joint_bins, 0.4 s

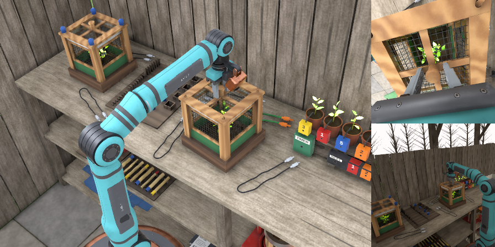R joints 8 -4 86 0 98 86, 601 -75 1132, 0 0 -100, 100 -8 0, 46. Base. Camera -481 -971 2298, 51 52 -69, 66 -75 -9

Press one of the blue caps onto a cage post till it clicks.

128 132 107 128 145 128 106 128 128 128
